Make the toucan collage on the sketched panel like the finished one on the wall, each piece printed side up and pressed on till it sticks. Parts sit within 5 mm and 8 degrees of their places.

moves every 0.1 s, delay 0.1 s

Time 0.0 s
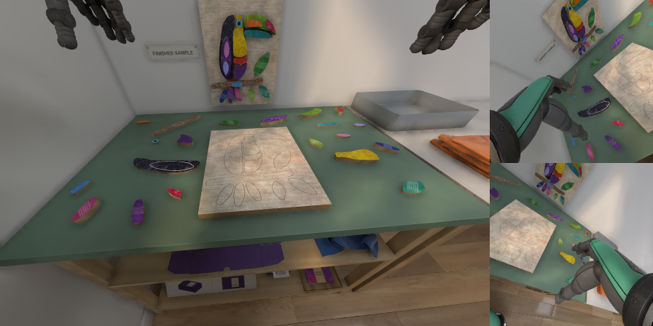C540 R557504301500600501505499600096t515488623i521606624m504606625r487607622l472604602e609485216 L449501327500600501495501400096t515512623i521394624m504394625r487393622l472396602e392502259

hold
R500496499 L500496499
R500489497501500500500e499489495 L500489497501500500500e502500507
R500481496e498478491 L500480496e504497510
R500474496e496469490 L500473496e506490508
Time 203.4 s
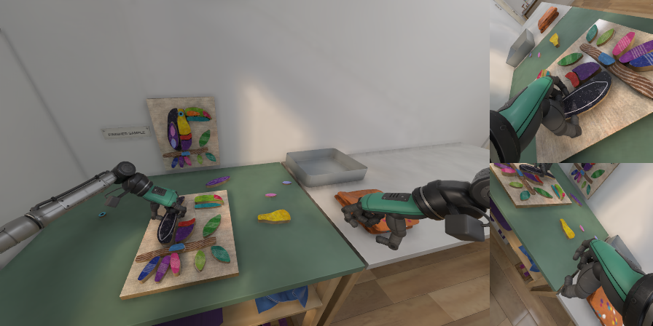C529 R571584316500600500440500580023t517521607i516573607m506543574r490541566l479539559e628538224 L434613356500600500401500490029t516484608i516422608m506456567r490460559l479460554e394560276

L502489500m500499498r499499499l500499499
hold
hold
L500508500
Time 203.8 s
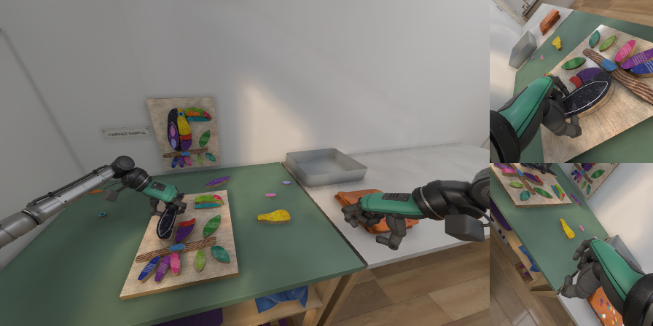C529 R571584316500600500440500580023t517521607i516573607m506543574r490541566l479539559e628538224 L435609357500600500401500490030t516484608i516422608m506456564r490458558l478459552e394559276

L501515500499500500500
L501517500
L501514500
L500511500
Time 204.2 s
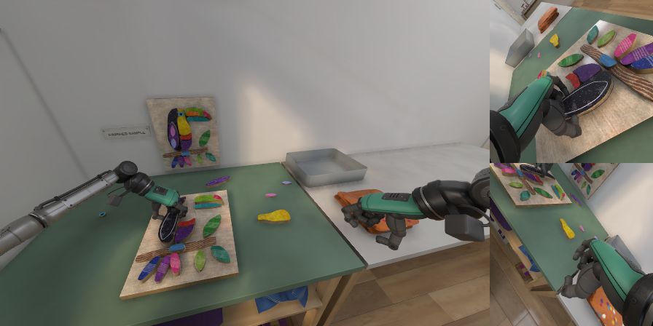C529 R571584316500600500440500580023t517521607i516573607m506543574r490541566l479539559e628538224 L435613357500600499401500490030t516484608i516422608m506455564r490458558l478459552e395561277

L500508500
hold
L500501499
hold
hold
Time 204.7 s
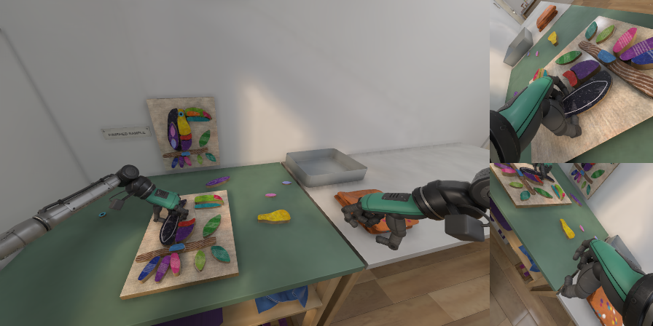C529 R571584316500600500440500580023t517521607i516573607m506543574r490541566l479539559e628538224 L435617357500600500401500490030t515484608i516422608m506455564r490458558l478459552e395562277

Lr500499499
Lt500499500i500501500r500500499
Lt500501501i500500501r500500501
Lt500502502i500499502r500500501
Li500498504
Lt500501502
Lt500501502
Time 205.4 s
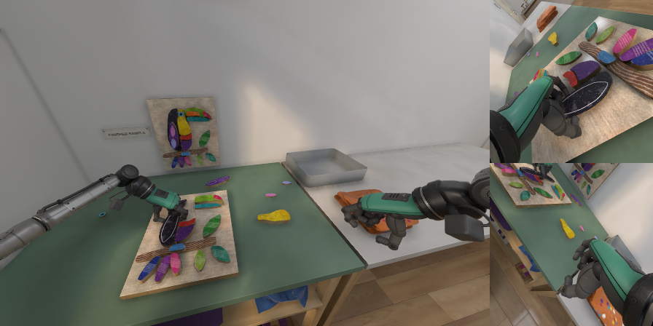C529 R571584316500600500440500580023t517521607i516573607m506543574r490541566l479539559e628538224 L435616357500600500401500490032t515485609i516422610m506455564r490458558l479459552e395562277

L499503500500500500500t500501502i499497502
L499502500
L500493500t500501502i499496502
L499485500
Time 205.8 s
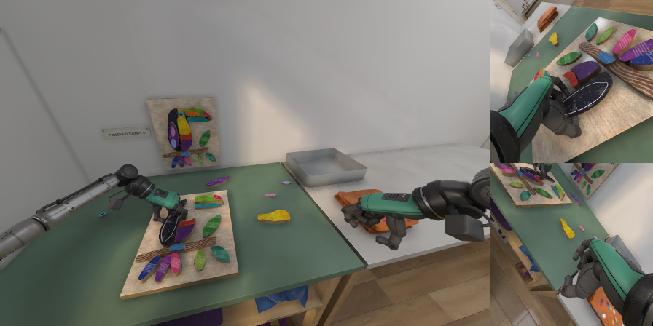C529 R571584316500600500440500580023t517521607i516573607m506543574r490541566l479539559e628538224 L435616357500600500401500490032t515485611i515421612m506455564r490458558l479459552e395562277

L492485500t500501500m500500502r500501501l500501501
L485493498i500500499m500501505r500501504l500502503
L481500497t500501499m500501507r500501505
L482504497m500500506l501502503
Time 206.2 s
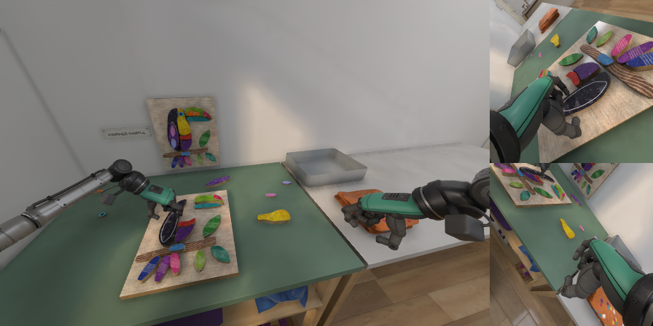C529 R571584316500600500440500580023t517521607i516573607m506543574r490541566l479539559e628538224 L431612356500600500401500489034t515487612i515419613m506456568r490459561l478460554e394560276

L488505499m500500504r500501503l501501503e497497498
L495505500m500500503r500500502
L500503500r500500502
L501503499l500500501
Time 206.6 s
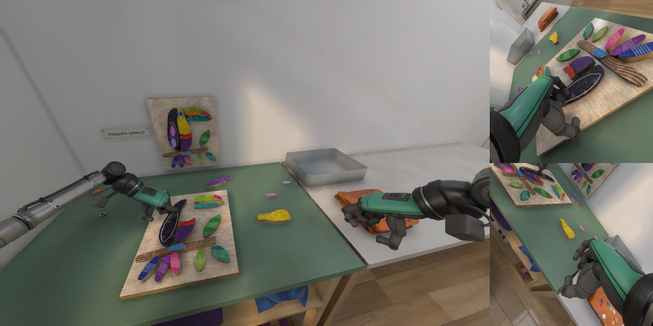C529 R571584316500600500440500580023t517521607i516573607m506543574r490541566l479539559e628538224 L427613356500600500401500489035t515487611i515419612m506456573r490460565l479462558e393559275

L500504499l500500501
L500505500
Li500499501l500499501
hold
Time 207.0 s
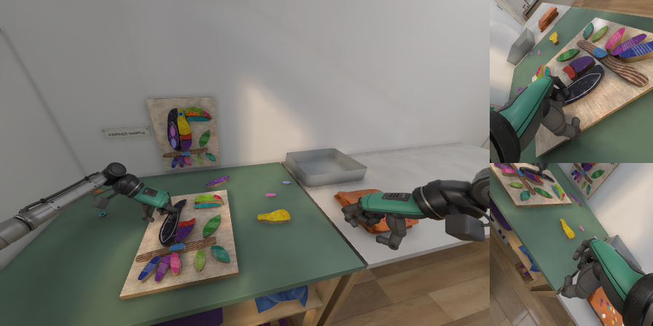C529 R571584316500600500440500580023t517521607i516573607m506543574r490541566l479539559e628538224 L427614356501600500401501489034t515487611i515420611m506456574r490460566l479462559e393560275

Li500498502
hold
L499503499t501497497i501501498
L499497499t500497500i500502500
L502490500t500496500i500505499m500500497r500500497l501500497
L514483501500499501500t500497500i500504499
L528483502500495500500m500500497r500500497
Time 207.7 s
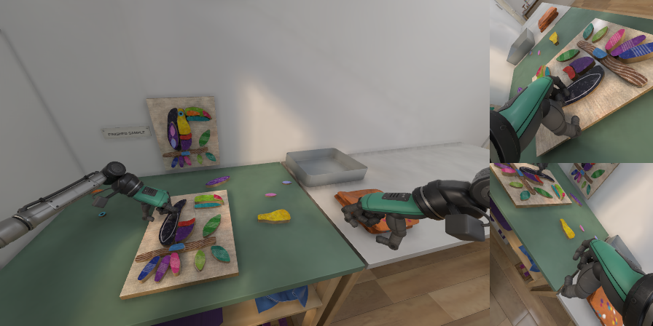C529 R571584316500600500440500580023t517521607i516573607m506543574r490541566l479539559e628538224 L427613355500600500401500489031t515485610i516421610m506456574r490460566l478461559e392559274

L544486503500485500500t500503500i500497500m500500502r500500503l500500502
L555490504500474500500t500500499i500500499m500500501r500500502l500500502
L562494503500466501500t500503500i500498500m500500503r500500503l500500503e498498498
L564496503501462500500t500499500i500502499m501500500r500500499l501500500e502496504
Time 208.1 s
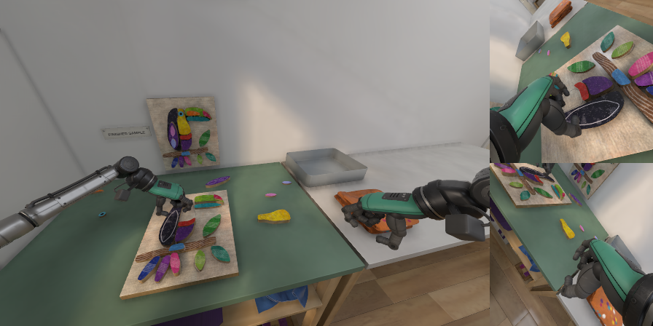C529 R571584316500600500440500580023t517521607i516573607m506543574r490541566l479539559e628538224 L444607357500600499405499470030t515484610i516423609m506457573r490460565l479461558e392559274

L565496504501461500500t500498500i500502499m500500497r500500497l500500497
L565498504501461500500l501500497
L566499505501462500500t501501498i500497500m499500502r500500502l500500502
L566500505501461500500m500500504r500500502l500500502
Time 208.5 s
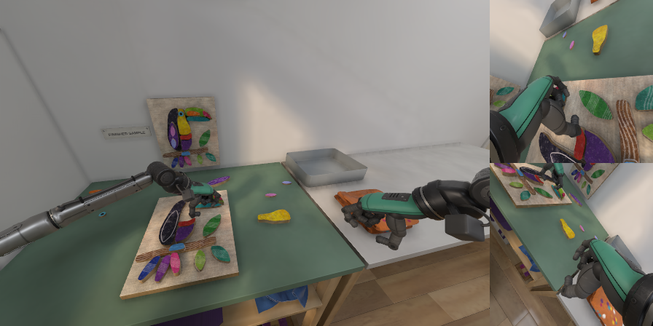C529 R571584316500600500440500580023t517521607i516573607m506543574r490541566l479539559e628538224 L470605358499600499434499425027t515483610i516425608m506456571r490460563l479461557e396558279

L566500505501460500500r500500502
L566501505501460501500r500500501l500500501
L566503505501461501500e580504527
L564504505501462501500e587499519
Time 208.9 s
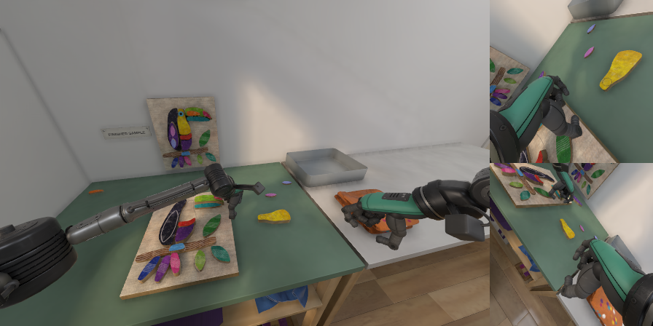C529 R571584316500600500440500580023t517521607i516573607m506543574r490541566l479539559e628538224 L497606360501600499484499401031t516485608i516421608m506456574r490460565l479461559e419562291

L558505504501471502500e581497509
L550507502501482502500e569496501
L538510502501491501500e550494498
L527510502e533492498
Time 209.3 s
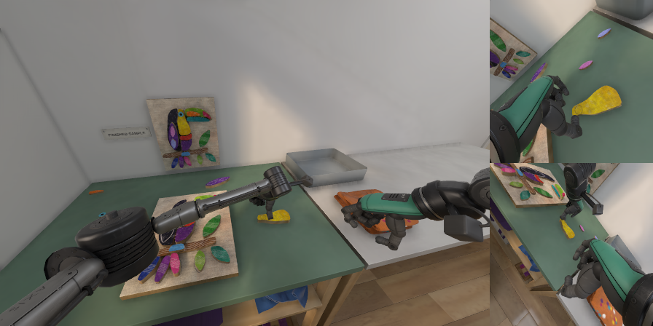C529 R571585316500600500440500580023t517521607i516573607m506543574r490541566l479539559e628538224 L519608361500600499522499403031t516485608i516421608m506456574r490460566l479461560e451562296

L514508501e517494499
hold
hold
hold
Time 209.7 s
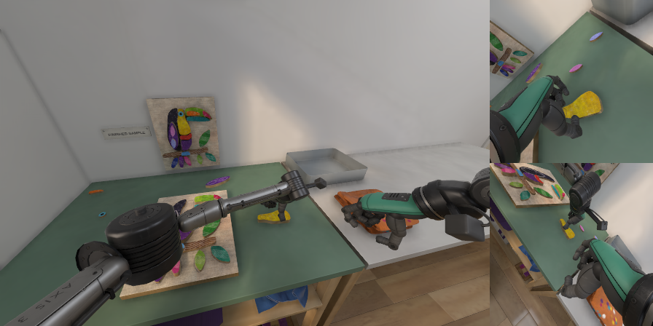C529 R571584316500600500440500580023t517521607i516573607m506543574r490541566l479539559e628538224 L529611362500600500527500404031t516485608i516421608m506456574r490460566l479461560e460559295

L501508499e501500500
L502517499e503500499
L502519499e504502498
L501516499
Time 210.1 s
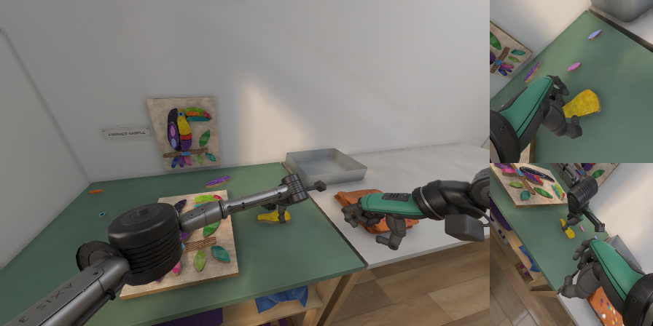C529 R571584316500600500440500580023t517521607i516573607m506543574r490541566l479539559e628538224 L529614361500600500527500404031t516485608i516421608m506456574r490460566l479461560e461559295

L500512499
L499508500
L500503500
hold
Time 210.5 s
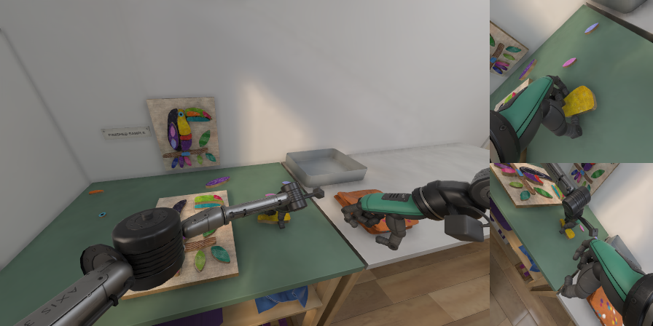C529 R571584316500600500440500580023t517521607i516573607m506543574r490541566l479539559e628538224 L529620361500600500527500404031t516485608i516421608m506456574r490460566l479461560e462561294

hold
hold
Lt500495499i500505499
Lt501490498i501510499
Lt500499500i500501500m500500499l500500499
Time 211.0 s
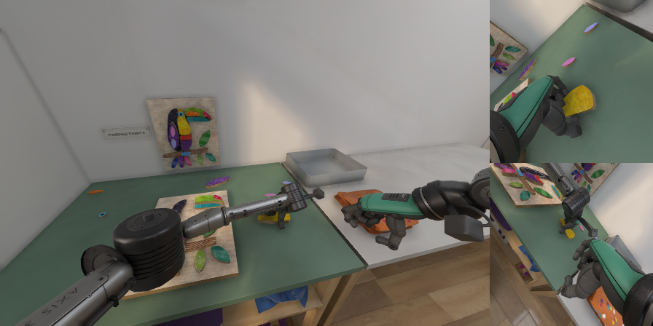C529 R571584316500600500440500580023t517521607i516573607m506543574r490541566l479539559e628538224 L530620361500600500527500404029t516484608i516422608m506456574r490460566l479461560e462561294

Lt500498499i501502498m500500497r500500497l500500497
Ll501500497
Lt500495499i501505499m500500497r500500497
Lt500496499m500500497r500500497l501499498
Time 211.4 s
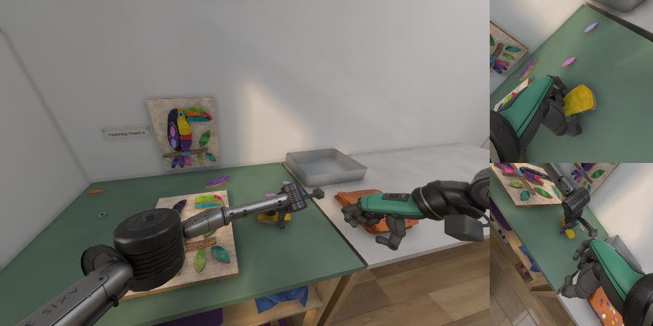C529 R571584316500600500440500580023t517521607i516573607m506543574r490541566l479539559e628538224 L530620361500600500527500404026t516482607i517425607m506456572r490460564l479461557e462561294

Lm500500497r500500497l500500498
L500496500i500504499m500500497r500500497l500500498
L500490500m500500497r500499497l500500498
L494483500500501500500
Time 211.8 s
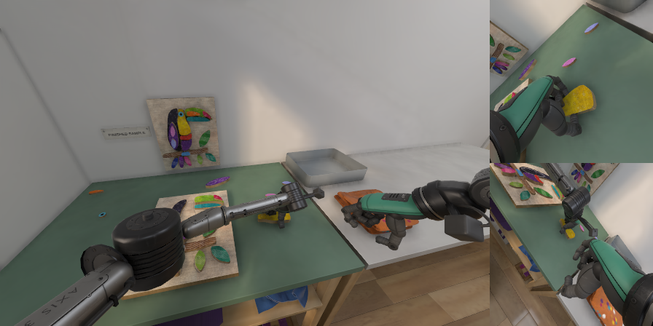C529 R571584316500600500440500580023t517521607i516573607m506543574r490541566l479539559e628538224 L530619361500600500527500404025t516481607i516425608m506456568r490460560l479461554e462561294

L485476500500502500500m500500497l500499498
L470474502500510500500
L456477503500522500500m500499498r499499499l500499499e433490507
L444480503499532500500e419490500
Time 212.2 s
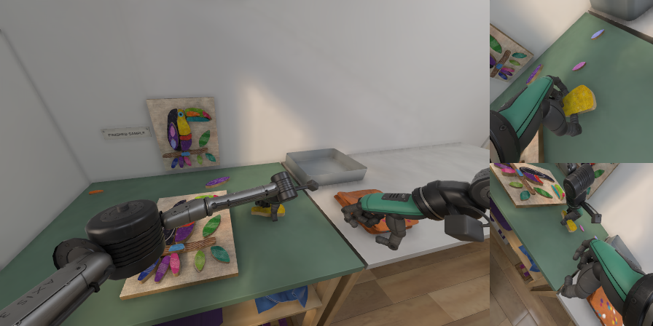C529 R571585316500600500440500580023t517521607i516573607m506543574r490541566l479539559e628538224 L521610362500600500518500402025t516481607i516425608m506456565r490459558l479460552e452558297

L438484503499537500500e417491489
L436486503499539499500e422492480
L435489503499540499500e432492475
L436492503499539499500
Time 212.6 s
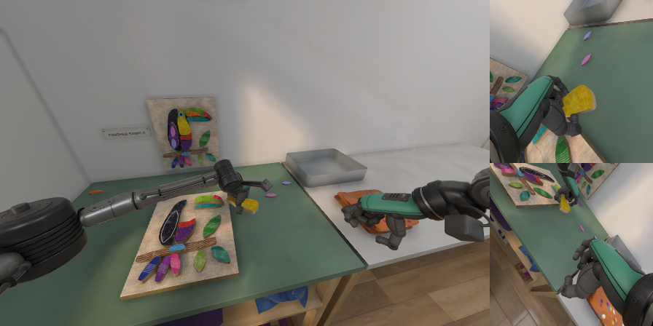C529 R571584316500600500440500580023t517521607i516573607m506543574r490541566l479539559e628538224 L500604363499600500473500404026t516481607i516425608m506455564r490459558l478459552e420554294

L439494504500537499500
L440496505500536499500
L440499505500537499500
L441502504499535499500
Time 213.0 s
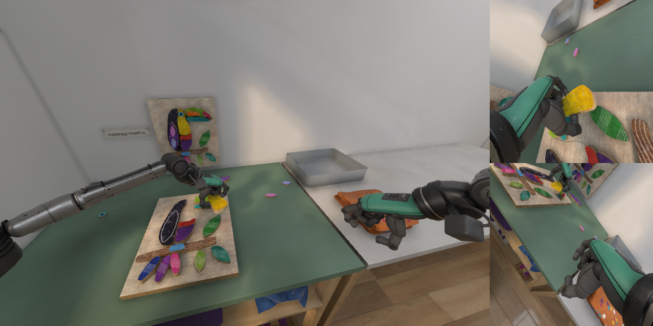C529 R571584316500600500440500580023t517521607i516573607m506543574r490541566l479539559e628538224 L474602365499600500427500431026t516481607i516425608m506455564r490459558l478459552e402553285

L447505503500526499500
L456509503500517500500
L468514502500508500500
L480514501
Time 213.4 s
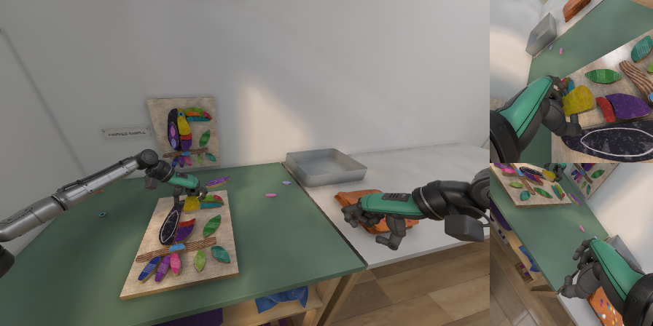C529 R571584316500600500440500580023t517521607i516573607m506543574r490541566l479539559e628538224 L450605367500600500406500465026t516481607i516425608m506455564r490459558l478459552e399555282

L491509500
L497503500500500501500
hold
hold
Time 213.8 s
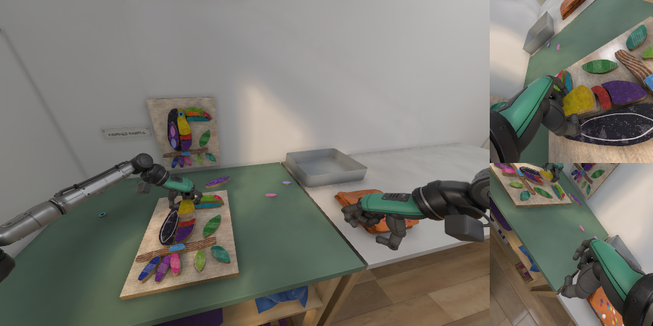C529 R571584316500600500440500580023t517521607i516573607m506543574r490541566l479539559e628538224 L447608367500600500406500466026t516481607i516425608m506455564r490459558l478459552e399557282

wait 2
L501499500
hold
L501499500
hold
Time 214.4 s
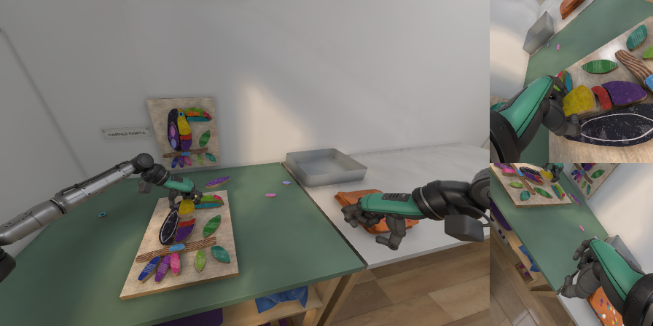C529 R571584316500600500440500580023t517521607i516573607m506543574r490541566l479539559e628538224 L447608367500600500406500466026t516481607i516425608m506455564r490459558l478459552e399557282

hold
L499505500e500498501
L498511500
L498514500
L500513500
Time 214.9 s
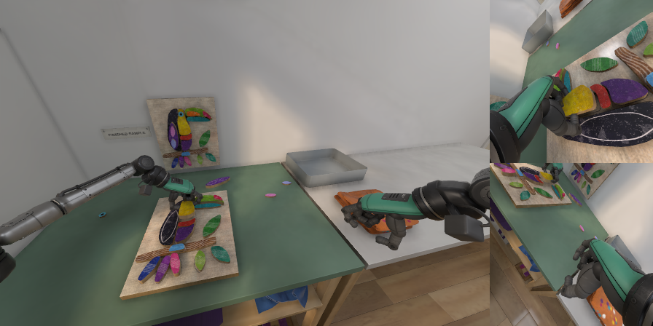C529 R571584316500600500440500580023t517521607i516573607m506543574r490541566l479539559e628538224 L446611367500600500406500466026t516481607i516425608m506455564r490459558l478459552e399557282

L500509500500499500500
L500506500
L500504499500500500500
hold
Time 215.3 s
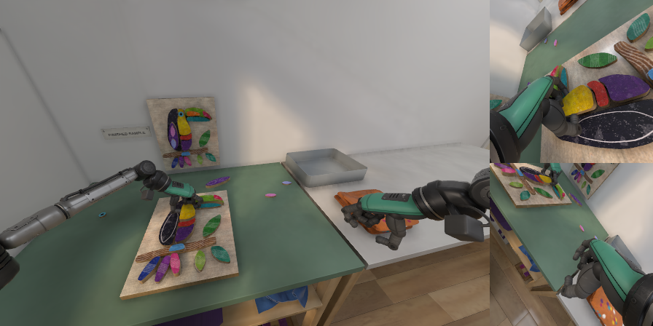C529 R571584316500600500440500580023t517521607i516573607m506543574r490541566l479539559e628538224 L446614367500600500406500465026t516481607i516425608m506455564r490459558l478459552e400558282

hold
L500499500
Lt501497500i500503499r500499500
Lt500499500i500501500
Lt500501500i500499500r500501500
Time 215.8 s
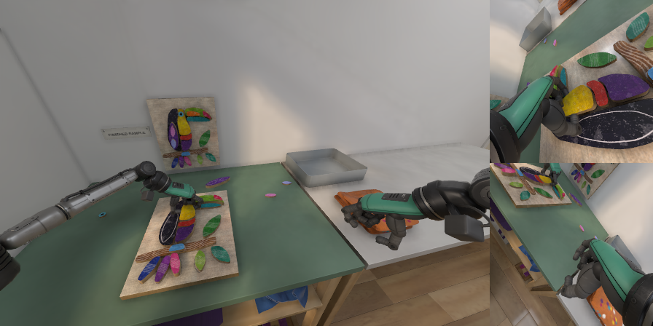C529 R571584316500600500440500580023t517521607i516573607m506543574r490541566l479539559e628538224 L446615367500600500406500465026t516481607i516425608m506455564r490458558l478459552e400559282

Lt499501500i500499500r500501500
Lt499502500i500498500
Lt499503501i500498500
hold
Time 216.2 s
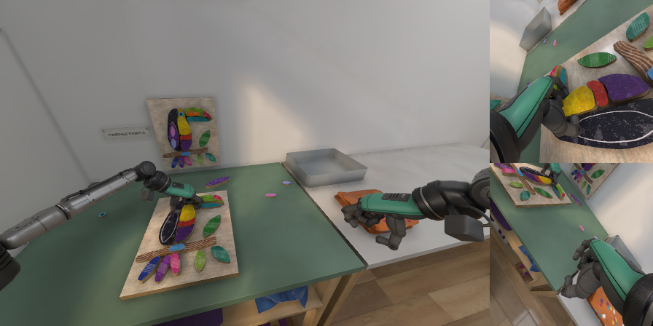C529 R571584316500600500440500580023t517521607i516573607m506543574r490541566l479539559e628538224 L446615367500600500406500465028t516483607i516424608m506455564r490459558l478459552e400559282

Lm500501504r500500502l500501502
Lm500500506
Li500499500m500501506
L500498500r500500502l500500502
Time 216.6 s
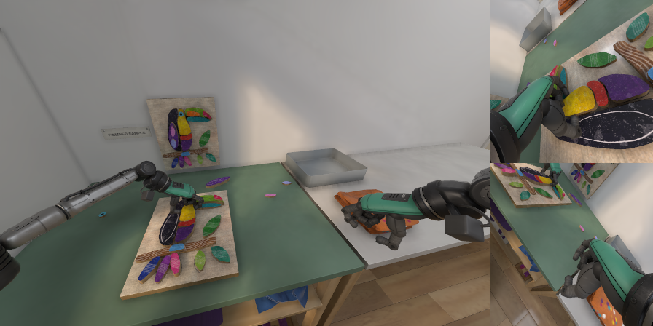C529 R571584316500600500440500580023t517521607i516573607m506543574r490541566l479539559e628538224 L446615367500600500406500465031t515485608i516422608m506456569r490459559l478460554e400559282

L500491500
L499485499m500500501r500501504
L493488497m500500502l501500502
L486495495m500500503r500501503
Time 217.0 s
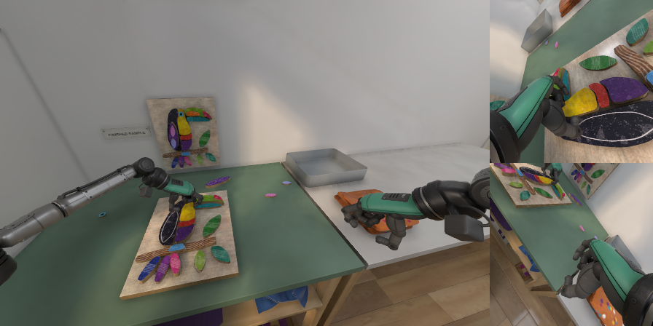C529 R571584316500600500440500580023t517521607i516573607m506543574r490541566l479539559e628538224 L446612367500600500406500466031t515485608i516421608m506457571r490459562l478460556e399558282

L482501493r500500502
L484504493r500500502l500500502
L490505495
L497505498
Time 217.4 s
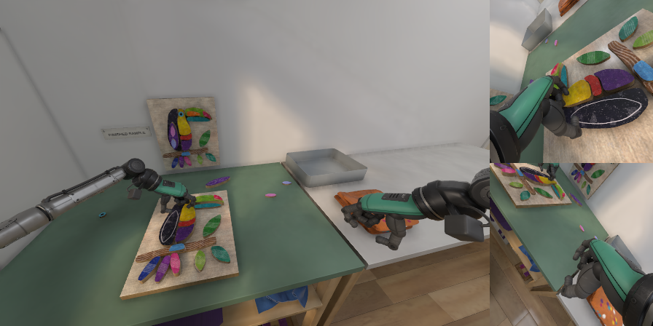C529 R571584316500600500440500580023t517521607i516573607m506543574r490541566l479539559e628538224 L440612365500600500406500465031t515485608i516421608m506457574r490460566l478460558e396557279

L499504500
L500503500l500501501
L500503500
L500504500
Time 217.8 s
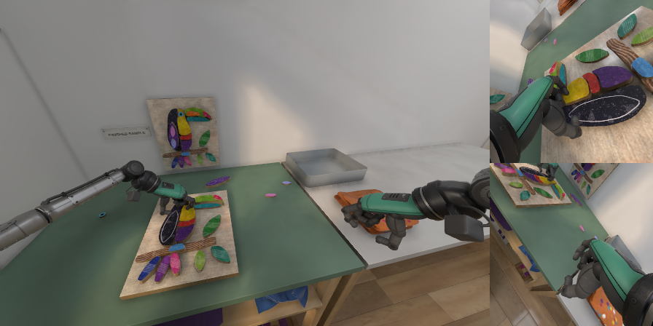C529 R571584316500600500440500580023t517521607i516573607m506543574r490541566l479539559e628538224 L439613364500600500406500465031t515485608i516421608m506457574r490460566l478461559e396558278

Li499500501l501500500
hold
Li499499502
hold
L499502500t501498499i500502501
L499496500t501495498i501505500
L497490500t501496499
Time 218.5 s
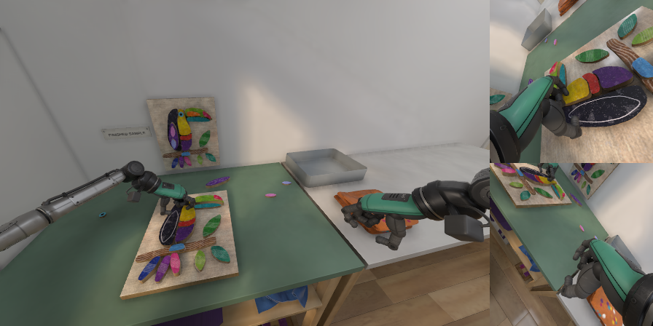C529 R571584316500600500440500580023t517521607i516573607m506543574r490541566l479539559e628538224 L439613365501600500406501465030t515485608i516422608m506457574r490460566l479461559e396558279

L484487501500496500500t501495500i501505500
L469489501500490500500t500496500i500504500e487491490
L454494501500477500500t500497500e478490479
L444499502500465500500i500501500
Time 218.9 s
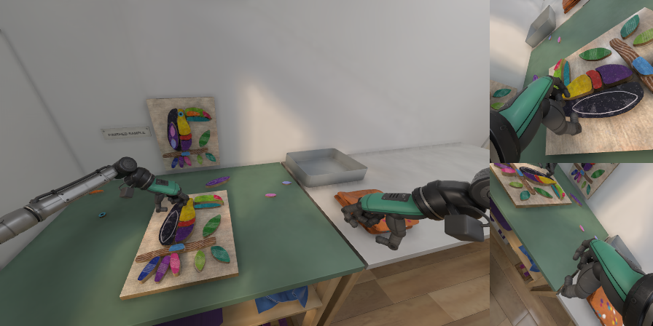C529 R571584316500600500440500580023t517521607i516573607m506543574r490541566l479539559e628538224 L433609365500600500409500460021t517479607i517429608m506457574r490460566l479461559e393556276

L438503502500459500500
L436503503500457501500t500500499i500503499r500500499l500500499
L435504503500457501500t500499500i500500501r500499500l500500501
L435504503500457500500i500499500l500500501
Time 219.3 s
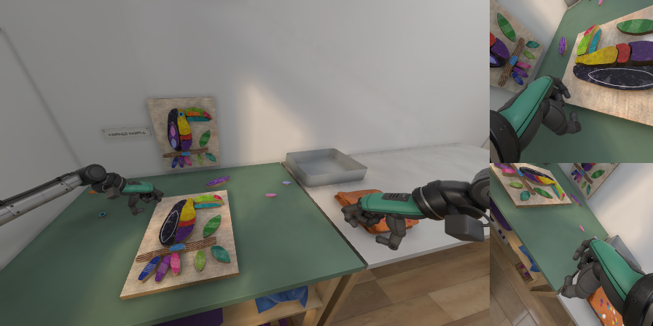C529 R571584316500600500440500580023t517521607i516573607m506543574r490541566l479539559e628538224 L408610366500600500443500418019t516477606i517431607m506457574r490460566l479461559e383553265

L434504503500457501500
L435504503500459501500e497493496
L442503504501468501500
L449502503501479501500
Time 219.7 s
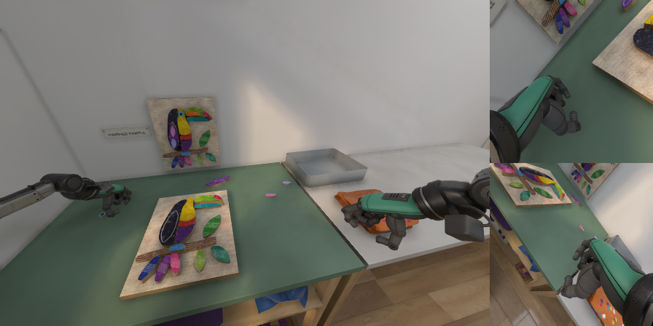C529 R571584316500600500440500580023t517521607i516573607m506543574r490541566l479539559e628538224 L381612368501600499500499400018t516476607i517430607m506457574r490459566l479461560e380551260

L460503502500490501500
L470501502
L483500501
hold
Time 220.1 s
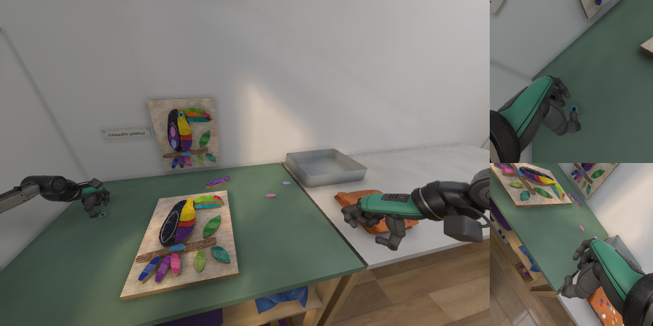C529 R571585316500600500440500580023t517521607i516573607m506543574r490541566l479539559e628538224 L364613369501600500519500402018t516476607i517430607m506457574r490459566l479461560e382551263

hold
hold
L499509500
L498518500
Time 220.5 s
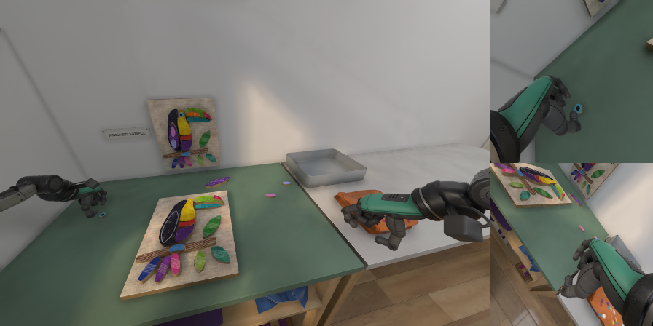C529 R571585316500600500440500580023t517521607i516573607m506543574r490541566l479539559e628538224 L362613369500600500519500402018t516476607i517430607m506457574r490459566l479461560e382551263

L499521499
L499518499
L500513500
L500508500
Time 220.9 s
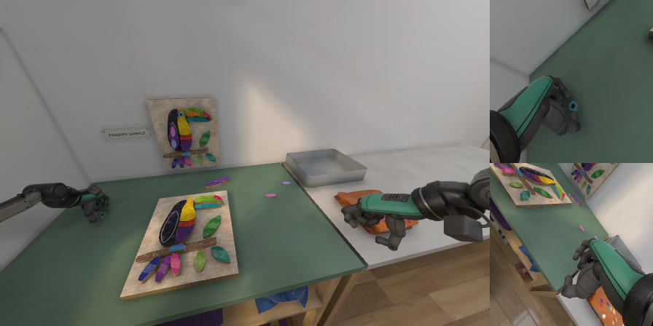C529 R571585316500600500440500580023t517521607i516573607m506543574r490541566l479539559e628538224 L362620369500600500519500402018t516476607i517430607m506457574r490459566l479461560e383554264

L500503500
L500502499
Li500500501
Lt501500500
Lt501498500i500502501
